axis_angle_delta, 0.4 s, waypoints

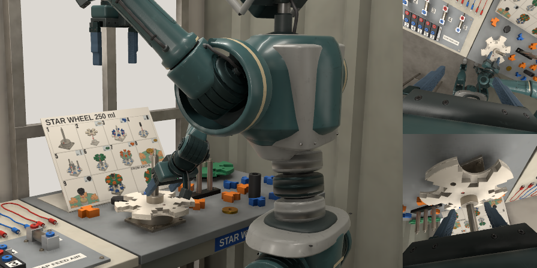R 410 -75 105, 69 -28 -67, 37 93 0, 65. L 402 109 464, 0 0 -100, 0 -100 0, 110. Base. Camera -471 1078 527, 54 -82 -18, -84 -55 1

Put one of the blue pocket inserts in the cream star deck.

right position: 0.7 -0.7 8.3; rotation: -0.72 -0.12 -0.68 0.1
left position: 0.0 0.0 0.0
